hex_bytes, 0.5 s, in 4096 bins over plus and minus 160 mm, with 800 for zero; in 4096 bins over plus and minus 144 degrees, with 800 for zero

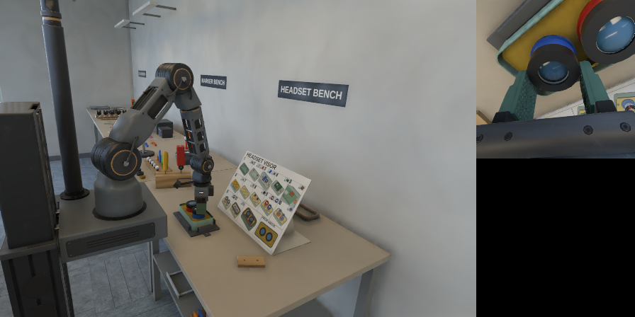R -124 530 1035, 0 100 0, -10 0 100, 53. Base. Camera 610, 1 29 96, 100 -5 0

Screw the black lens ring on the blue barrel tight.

8167AB8017FF8029BF81D800800800
